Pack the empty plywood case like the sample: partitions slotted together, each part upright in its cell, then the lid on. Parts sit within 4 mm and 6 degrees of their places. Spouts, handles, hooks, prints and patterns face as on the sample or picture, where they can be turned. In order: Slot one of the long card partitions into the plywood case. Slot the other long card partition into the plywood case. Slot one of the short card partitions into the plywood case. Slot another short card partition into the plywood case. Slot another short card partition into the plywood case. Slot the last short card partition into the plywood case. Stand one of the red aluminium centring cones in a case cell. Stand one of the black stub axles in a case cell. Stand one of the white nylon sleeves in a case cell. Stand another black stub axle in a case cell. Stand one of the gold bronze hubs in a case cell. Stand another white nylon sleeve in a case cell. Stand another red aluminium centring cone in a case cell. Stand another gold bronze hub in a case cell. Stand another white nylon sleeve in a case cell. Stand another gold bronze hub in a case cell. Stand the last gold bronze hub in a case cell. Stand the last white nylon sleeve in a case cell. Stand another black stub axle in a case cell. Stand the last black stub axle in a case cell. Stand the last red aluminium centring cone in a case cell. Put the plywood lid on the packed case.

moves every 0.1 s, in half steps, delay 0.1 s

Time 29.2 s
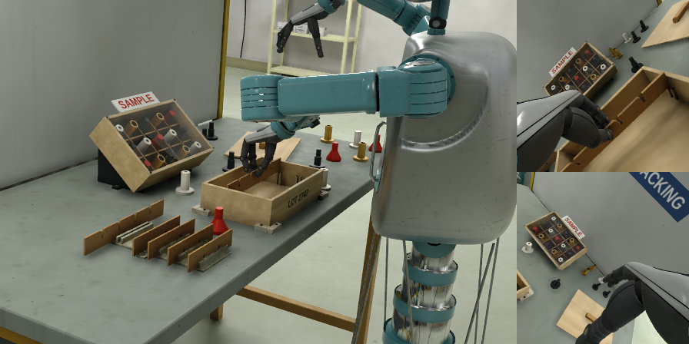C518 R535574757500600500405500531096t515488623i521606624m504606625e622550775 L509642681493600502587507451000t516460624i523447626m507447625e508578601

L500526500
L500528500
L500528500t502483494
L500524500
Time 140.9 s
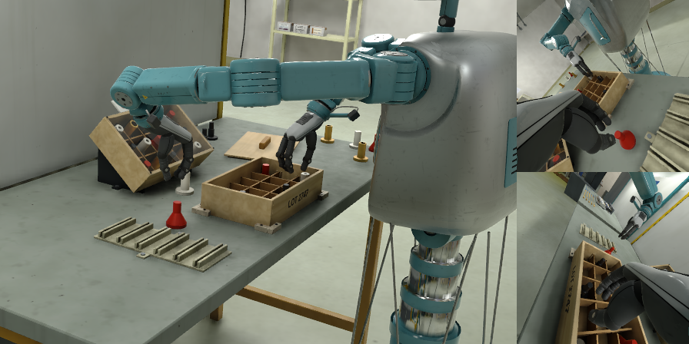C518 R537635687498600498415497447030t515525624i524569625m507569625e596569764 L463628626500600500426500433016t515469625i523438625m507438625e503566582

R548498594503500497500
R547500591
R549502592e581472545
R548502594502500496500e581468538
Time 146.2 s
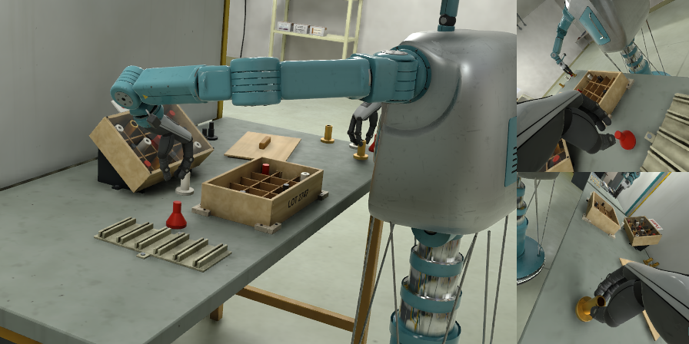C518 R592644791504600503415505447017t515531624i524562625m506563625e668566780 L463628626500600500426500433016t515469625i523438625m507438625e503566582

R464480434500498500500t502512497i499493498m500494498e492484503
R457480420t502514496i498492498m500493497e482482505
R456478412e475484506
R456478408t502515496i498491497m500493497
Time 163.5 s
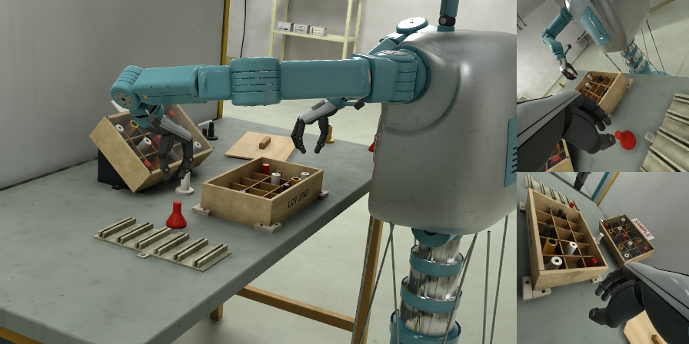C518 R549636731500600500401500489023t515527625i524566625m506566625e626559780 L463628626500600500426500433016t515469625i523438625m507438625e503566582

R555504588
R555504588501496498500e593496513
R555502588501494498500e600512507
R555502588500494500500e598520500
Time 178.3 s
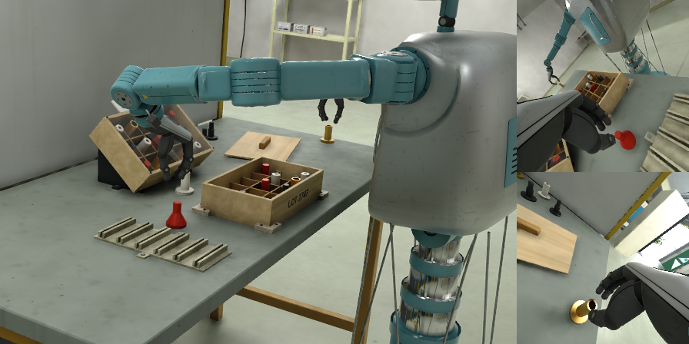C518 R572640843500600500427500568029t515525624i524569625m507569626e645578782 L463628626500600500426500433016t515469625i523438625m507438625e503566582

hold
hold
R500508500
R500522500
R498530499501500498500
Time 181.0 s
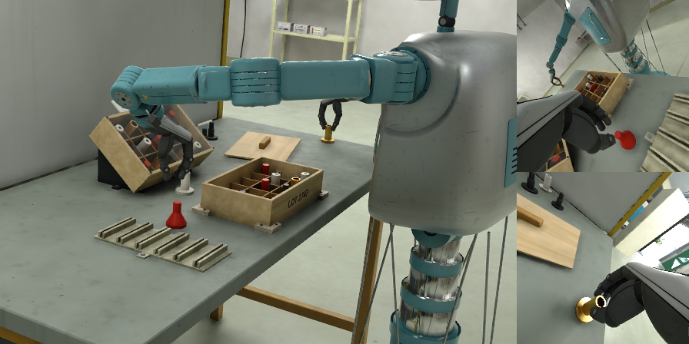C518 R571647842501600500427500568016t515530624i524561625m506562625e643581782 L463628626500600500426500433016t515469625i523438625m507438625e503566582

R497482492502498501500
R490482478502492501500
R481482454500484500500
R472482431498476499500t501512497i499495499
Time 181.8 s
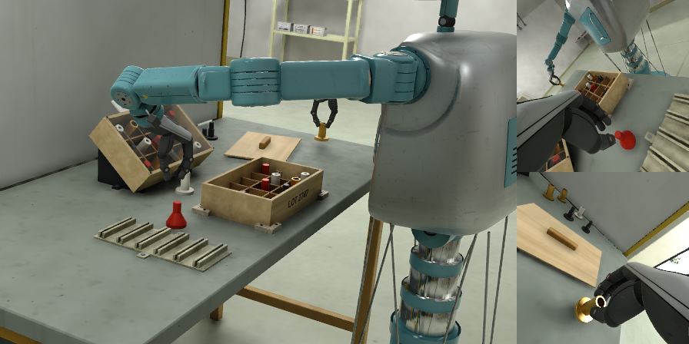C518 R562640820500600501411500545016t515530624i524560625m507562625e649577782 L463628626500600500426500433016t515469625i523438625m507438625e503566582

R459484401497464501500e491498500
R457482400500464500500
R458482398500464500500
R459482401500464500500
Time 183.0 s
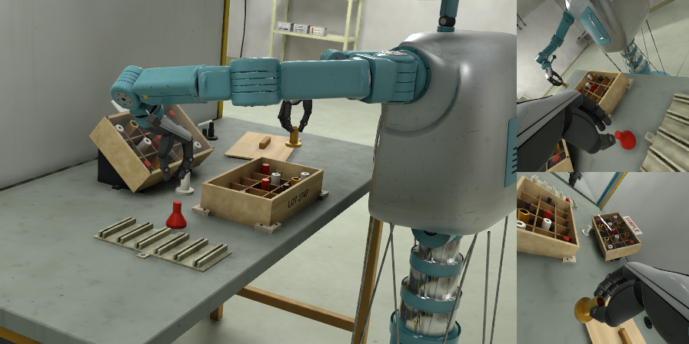C518 R534629755500600501406500465016t515530624i524560625m507562625e624577779 L463628626500600500426500433016t515469625i523438625m507438625e503566582

R459482401500464500500e429500473
R459482401500464500500e427500467
R460486399500464500500e426500460
R457488400499464502500e425500453
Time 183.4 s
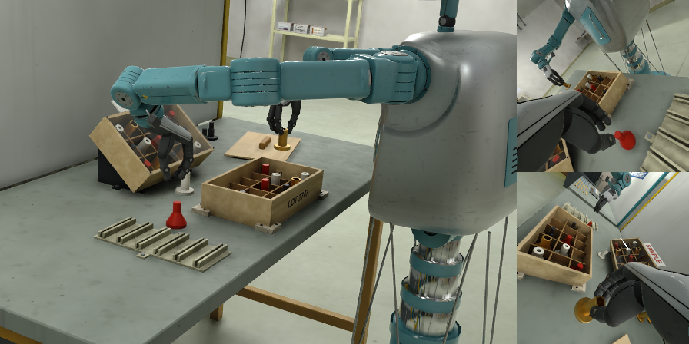C518 R525626733500600501419500441016t515530624i524560625m507562625e608577772 L463628626500600500426500433016t515469625i523438625m507438625e503566582

R460492399499464502500e424504444
R460494399500464500500e426504436
R460498403500466500500e428502431
R463500411500468500500e435502429
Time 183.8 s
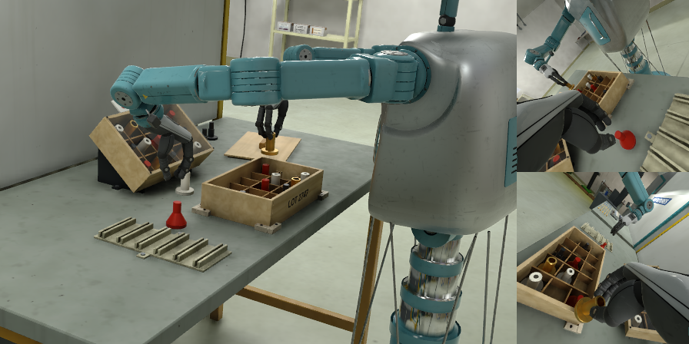C518 R516624711500600501438500421016t515530624i524560625m507562625e592577759 L463628626500600500426500433016t515469625i523438625m507438625e503566582

R472500431500474500500e451502439
R480502452499482502500e468502455
R488502473
R496502489500498500500
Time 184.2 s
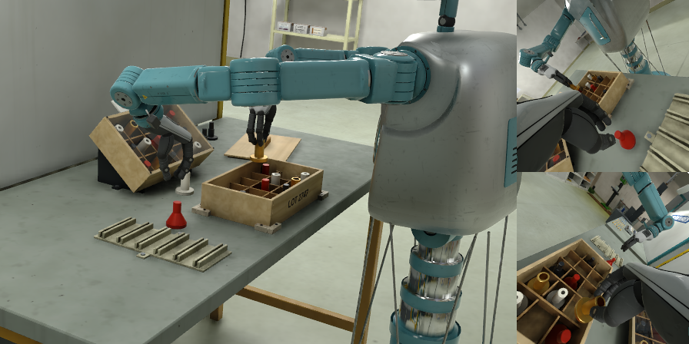C518 R510625698499600500453500412016t515530624i524560625m507562625e584578748 L463628626500600500426500433016t515469625i523438625m507438625e503566582

R500500500
hold
hold
R500506500499500502500
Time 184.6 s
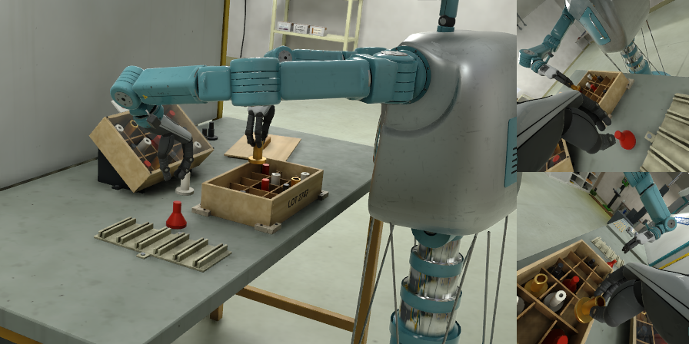C518 R510625697500600500453500412016t515530624i524560625m507562625e584578748 L463628626500600500426500433016t515469625i523438625m507438625e503566582

R498518499
R498534499499498502500
R500550500
R500558500
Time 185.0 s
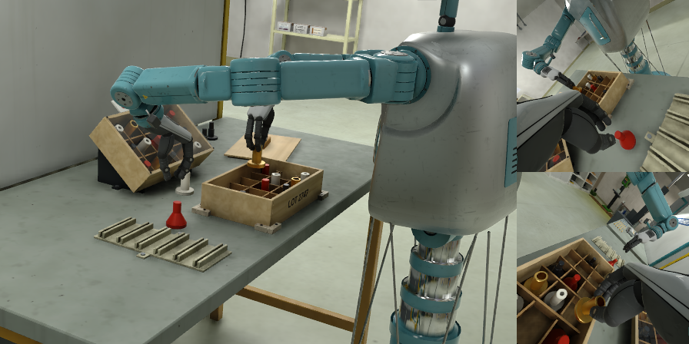C518 R509631697498600500454499411016t515530624i524560625m507562625e584582747 L463628626500600500426500433016t515469625i523438625m507438625e503566582

R500556500
R500546500
R500534500
R500522500
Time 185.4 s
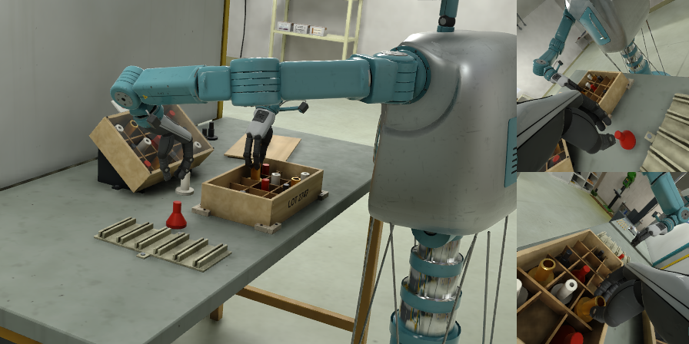C518 R509642697498600500454499411016t515530624i524560625m507562625e585588745 L463628626500600500426500433016t515469625i523438625m507438625e503566582

R500514500
R500508500
hold
hold
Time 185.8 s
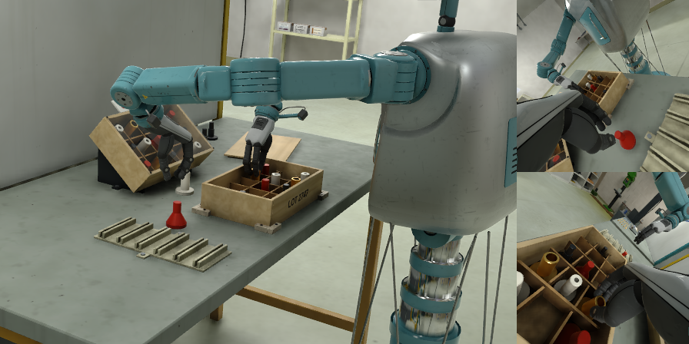C518 R509645697498600500454499411016t515530624i524560625m506562625e585589744 L463628626500600500426500433016t515469625i523438625m507438625e503566582

R500502500t500510497i499496498m499494497
Rt500503499i500499499m500498499
Rt500499500i500501500m500501500
Rt500499500i500501500m500501500
Rt500498500i500502500m500502500
Rt500498500i500503500m500502500
R502498501t500497500m500503500 L501500503t500502500i500497500m500497500
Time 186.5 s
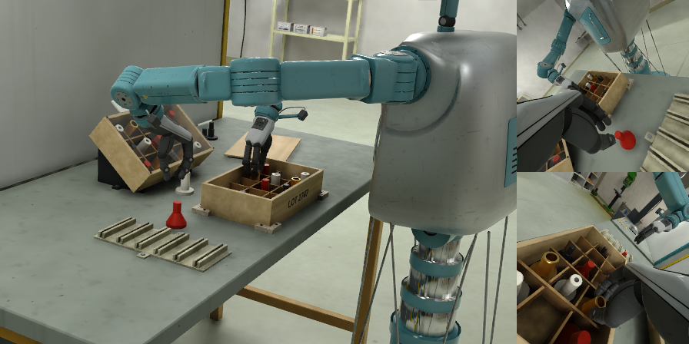C518 R509645697498600500454499411021t515528624i524563625m506564625e585589744 L463628626500600500426500433016t515469625i523438625m507438625e503566582

R502484501t500499500i500503500 L500502515500498500500t500506500i500493500m500493500
R504470506e501478513 L500506530499494502500
R514460524 L501510553497492501500
R527458543 L502514573497488501500
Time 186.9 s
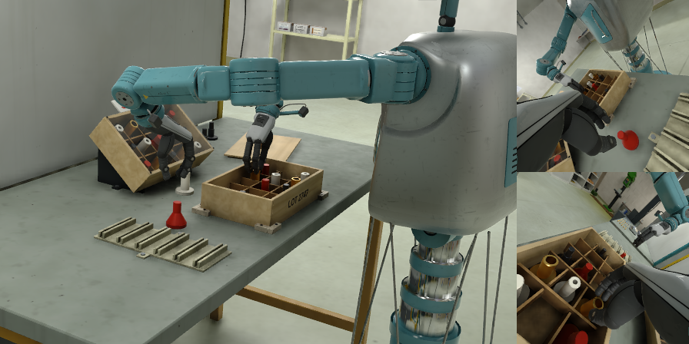C518 R510641698498600500454499411025t515526624i524566625m506567625e586585748 L463629631500600500428499431027t515474625i523432625m507432625e502566585

R541468564 L501516590497486503500
R550476579501500498500 L501516597498484504500
R557484584 L502516599498484504500
R557486584499500497500i499501500e563490561 L502518599498484504500e486502557
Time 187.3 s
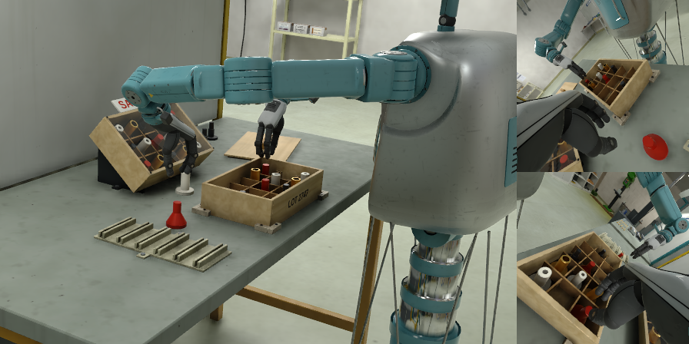C518 R520634713498600500454500411025t515526624i524566625m506567625e597584762 L463632650498600497436497424028t515475625i523431625m507431625e499568594

R556488586e562488556 L502518599497484503500
R556486586 L502516599497484503500
R556486586 L501516597498484504500
R555486584501500498500 L501516590498486504500
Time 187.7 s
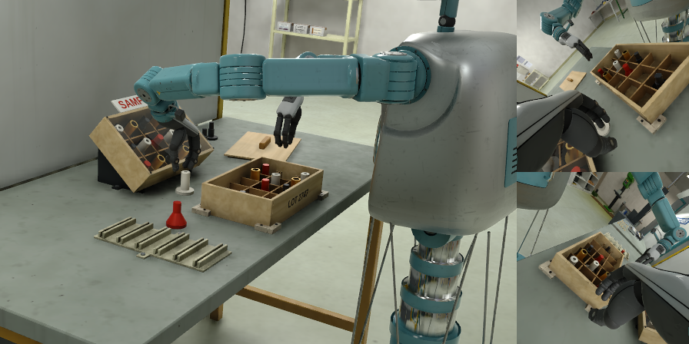C518 R532631731499600500453499411025t515526624i523567625m506567625e612582773 L464636672497600494445493417028t515475625i523431625m507431625e496569609

R549488577 L502514575499488502500
R542490567 L500512559499490502500
R533492550e533488515 L500512535499494502500
R523494532 L501514518
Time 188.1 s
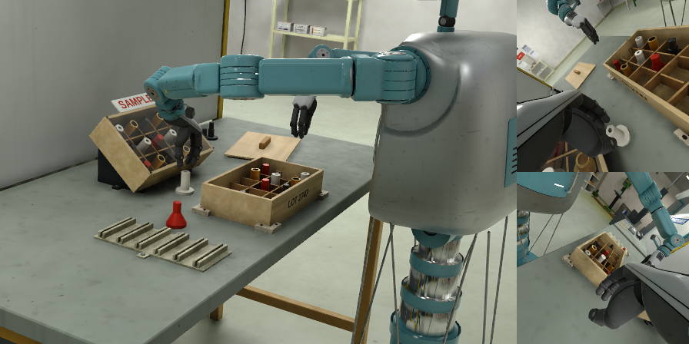C518 R543629747499600500453500412025t515526624i523567625m506567625e622581778 L464639687496600492452491412028t515475625i523431625m507431625e497571620

R511498516501500498500
hold
L498500499
R500498500
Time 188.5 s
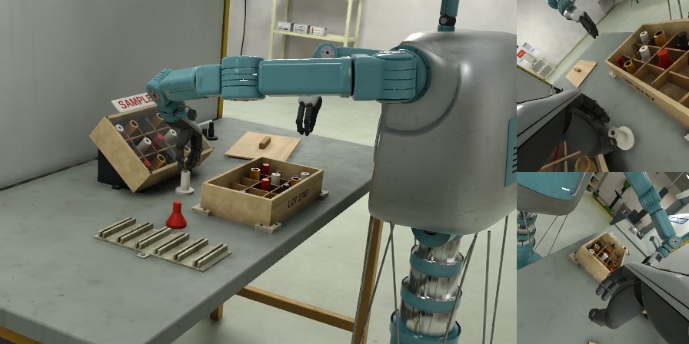C518 R545628750500600500454500411025t515526624i523567625m506567625e623580778 L464640688496600492453491412028t515475625i523431625m507431625e497572621

hold
hold
L500512500500498500500
L500526500
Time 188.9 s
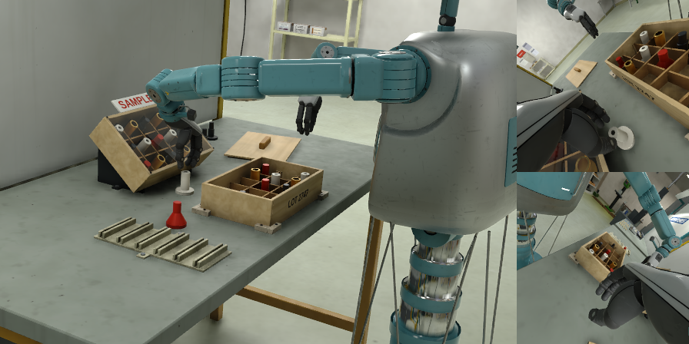C518 R545628750500600500453500411025t515526624i523567625m506567625e623580778 L464641688496600493453491412028t515475625i523431625m507431625e497572621

L500530500
L500526500
L502516501
hold
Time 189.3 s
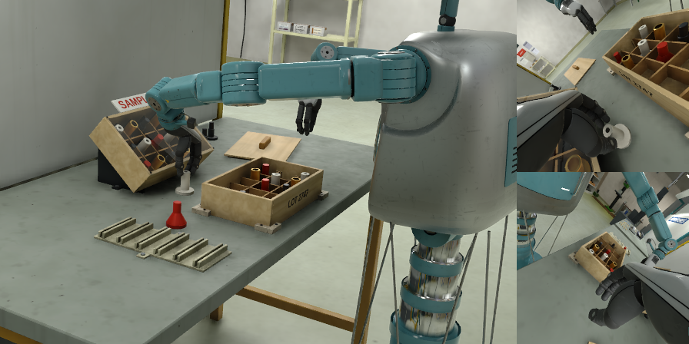C518 R545628750500600500453500411025t515526624i523567625m506567625e623580778 L464647688496600492454491412028t515475625i523431625m507431625e498576623

L500500500
Lt501495500i500503500m500503500
Lt501493500i500505500m500505500
Li500505500
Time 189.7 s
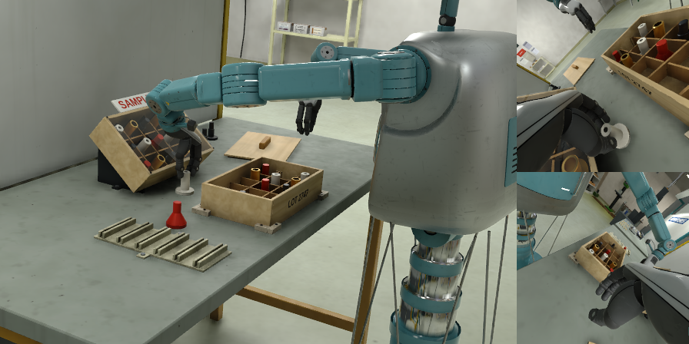C518 R545628750500600500453500411025t515526624i523567625m506567625e623580778 L464647688496600492454491412022t515471625i523434625m507434625e498576623

Lt500495500i500505500m500505500
Lt500500499i500505500m500505500
Lt500497499i500501500m500501500
Lt501492498i500502499m500501499
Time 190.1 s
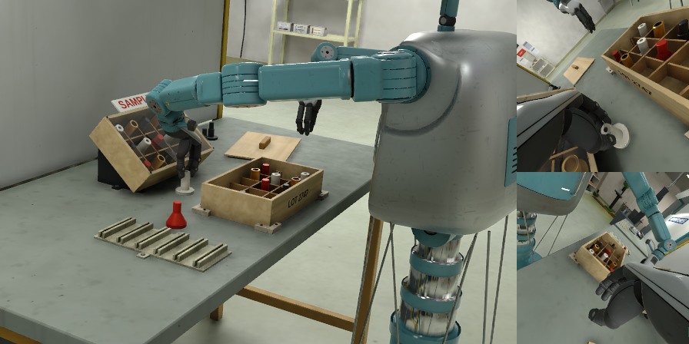C518 R545628750500600500453500411025t515526624i523567625m506567625e623580778 L464647688496600492454491412018t515470625i524438626m507438626e498576623

Lt501489497m500501498
Lm500503498
Li499505499m499505499
Lt500493498
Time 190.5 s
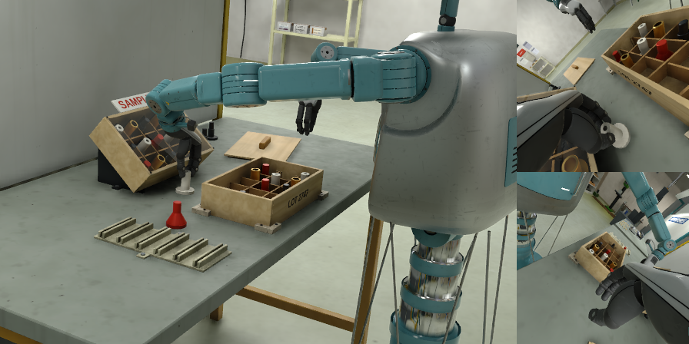C518 R545628750500600500453500411025t515526624i523567625m506567625e623580778 L464647688496600492454491412016t516467624i524437626m507436625e498576623

Lm500505498
hold
L500500500
L500494500e497488501
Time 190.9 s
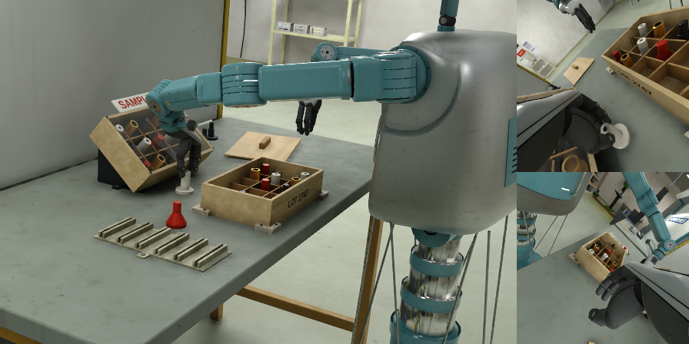C518 R545628750500600500453500411025t515526624i523567625m506567625e623580778 L464647688496600492454491412015t515468624i524438626m507437625e498576623

L500484500
R500500500 L500470500
L500456500
L501438498498500499500
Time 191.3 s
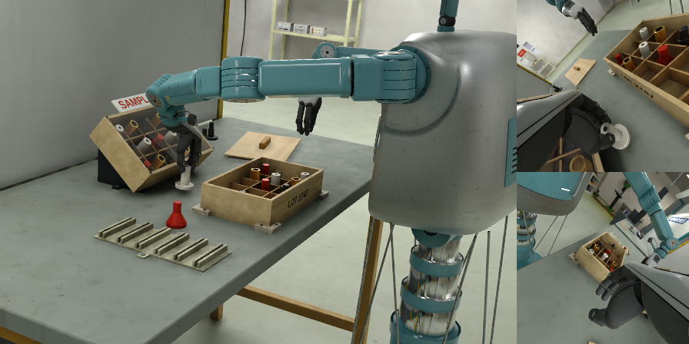C518 R545628750500600500453500411025t515526624i523567625m506567625e623580778 L464641688496600492454491412015t515468624i524438626m507437625e497571621

L501426498
L505436494500502500500
L510456487500506500500
L517474481500514500500
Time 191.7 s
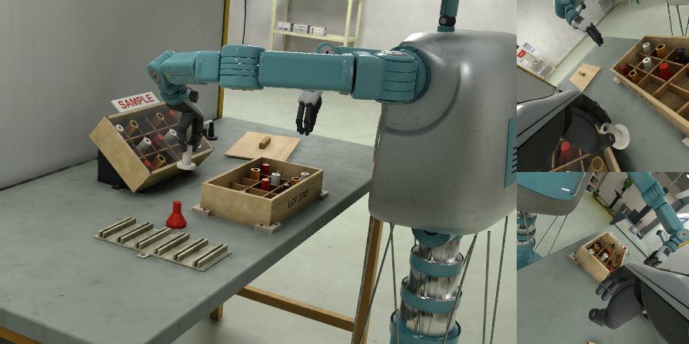C518 R545628750500600500453500411025t515526624i523567625m506567625e623580778 L466628686496600492452491413015t515468624i524438626m507437625e496565617

L521482477500522500500e501482478
L527490468500528500500
L533494460501532498500
L537496455499536497500t502492498
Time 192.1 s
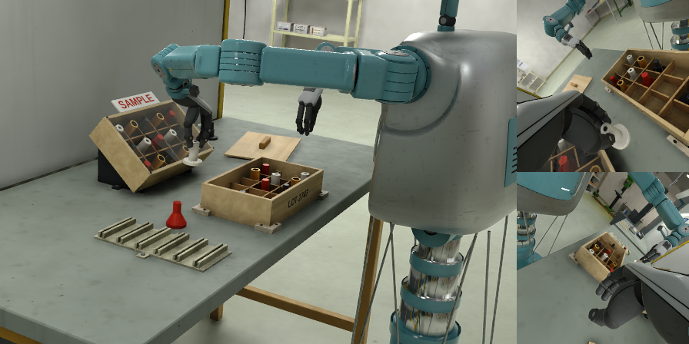C518 R545628750500600500453500411025t515526624i523567625m506567625e623580778 L471625680494600494436491424015t515468624i524438626m507437625e496562611

L538496454498536499500
L540498454500534500500
L540498454500534500500
L537500455500534500500e505492469
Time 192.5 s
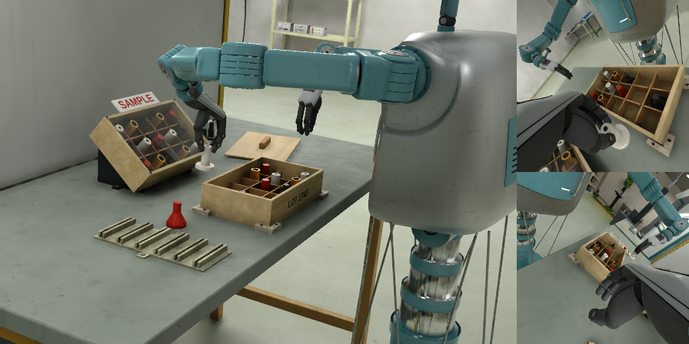C518 R545628750500600500453500411025t515526624i523567625m506567625e623580778 L480624670492600495418491444016t516468624i524437626m507437625e497562602

L537500457499534497500
L536500459499532497500
L530502463500528500500
L521502472500520500500
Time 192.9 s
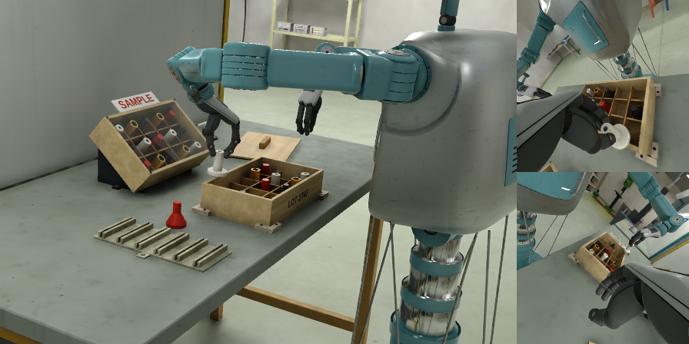C518 R545628750500600500453500411025t515526624i523567625m506567625e623580778 L487624661491600497407491465016t516468624i524437626m507437625e498562596

L514504482498514499500
hold
L503500499
hold
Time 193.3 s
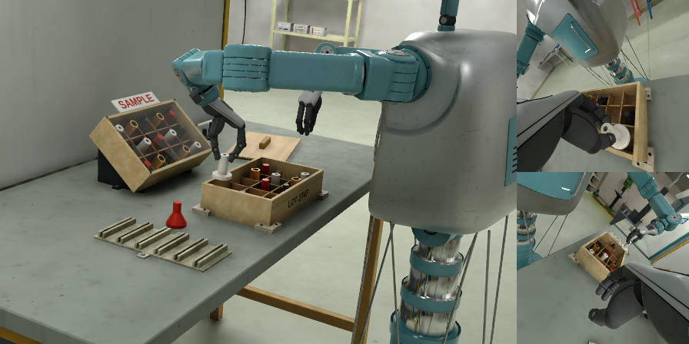C518 R545628750500600500453500411025t515526624i523567625m506567625e623580778 L489625658492600497405491471016t516468624i524437626m507437625e499562594

hold
L499508502500496496500
L497518503500492491500
L497526503499494493500
L497534501500496496500
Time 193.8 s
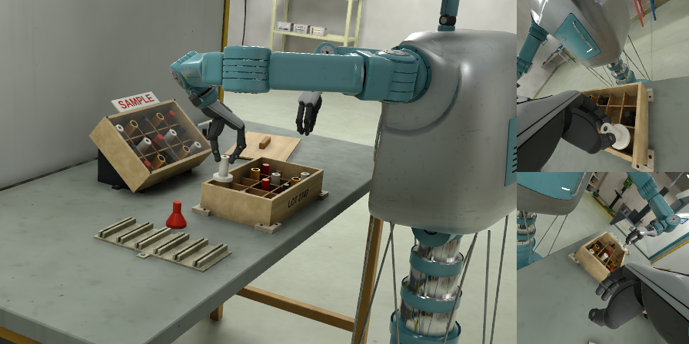C518 R545628750500600500453500411025t515526624i523567625m506567625e623580778 L489627659496600496406495467016t516468624i524437626m507437625e498564596

L500550500
L500564500e497520512
L500558500
L500544500t500492498i499505498m499503499
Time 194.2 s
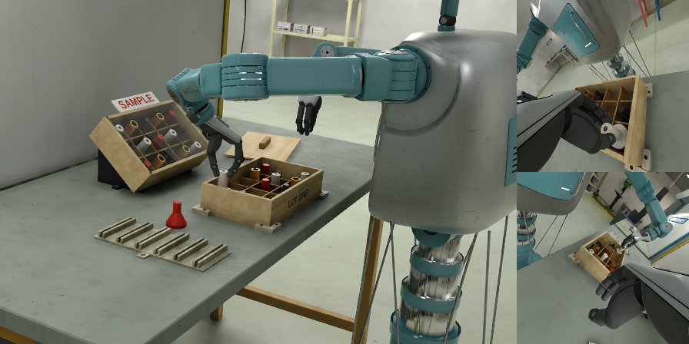C518 R545628750500600500453500411025t515526624i523567625m506567625e623580778 L489639659497600496406496466016t516468624i524437626m507437625e498568598

L500530500
L500520500
hold
L500502500
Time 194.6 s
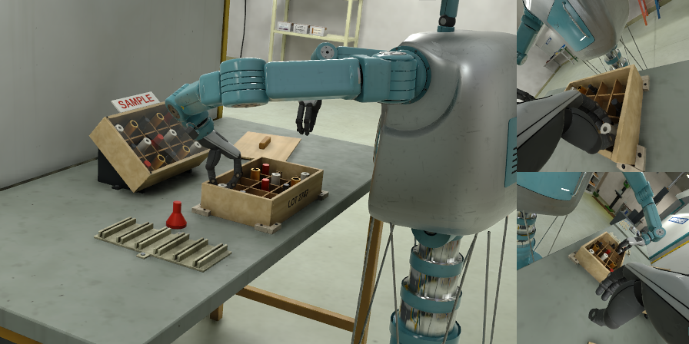C518 R545628750500600500453500411025t515526624i523567625m506567625e623580778 L489645659497600496406496466015t515468624i524438625m506437625e498570599

hold
hold
L500502500t500496499i500502499m500502499
Lt501500500i500501500m500501500
L500502500t500501500i500499500m500499500
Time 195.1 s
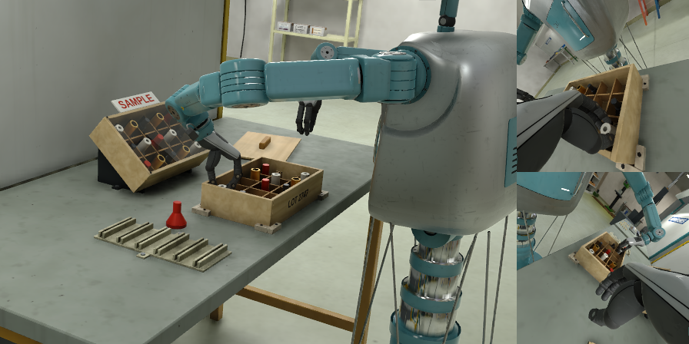C518 R545628750500600500453500411025t515526624i523567625m506567625e623580778 L489645659497600496406496466016t515468624i524437625m506437625e498570599

Lt500502500i500498500m500498500
Lt500502500i500497500m500497500
Lt500502500
hold
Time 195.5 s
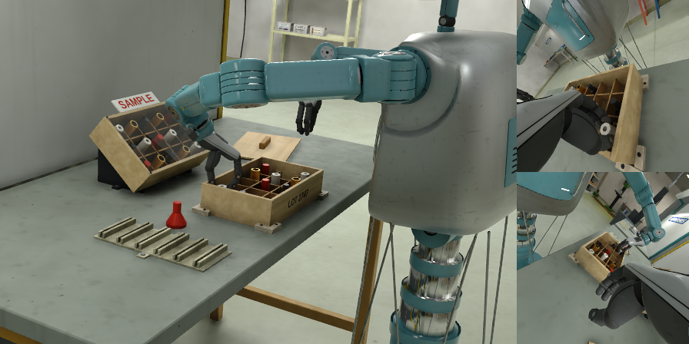C518 R545628750500600500453500411025t515526624i523567625m506567625e623580778 L489645659497600496406496466021t515470624i524434625m506434625e498570599

L500494500t500502500
L500482500m500501500
L500466500t500502500
L500454500m501500500
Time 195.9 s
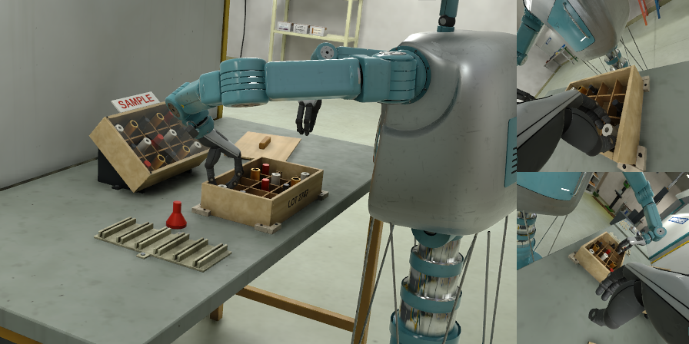C518 R545628750500600500453500411025t515526624i523567625m506567625e623580778 L489641659497600496406496466023t515472624i524434625m506434625e498569598

L500454500m500499500
L500464500m500499500
L500478500
L500490500
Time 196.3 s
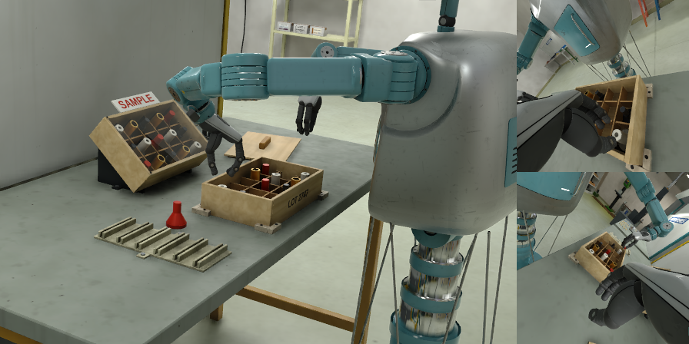C518 R545628750500600500453500411025t515526624i523567625m506567625e623580778 L489633659497600496406496466024t515473624i524434625m506434625e498566596

Le499492502
hold
hold
hold
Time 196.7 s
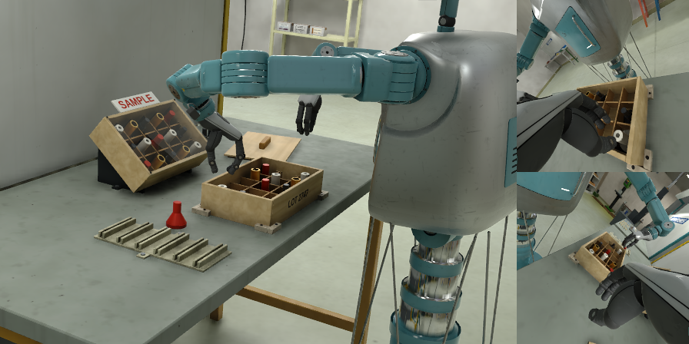C518 R545628750500600500453500411025t515526624i523567625m506567625e623580778 L489633659497600496406496466024t515473624i524434625m506434625e498565597

B500500502
B499498508
B499495515
B499493524
B498491532
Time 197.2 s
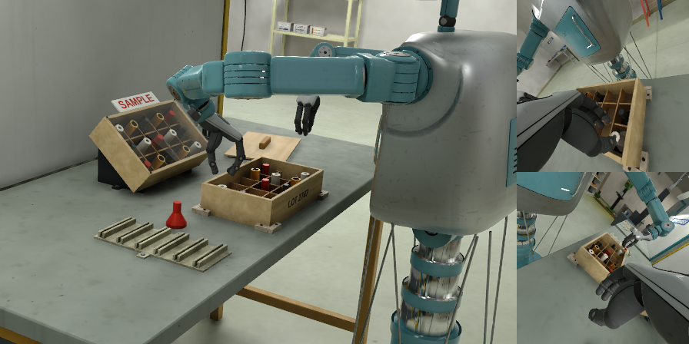C518 R543628748500600500456500410025t515526624i523567625m506567625e619580779 L490633655497600496407496463024t515473624i524434625m506434625e502565592

B498488539
B498486545
B497484552
B497483558
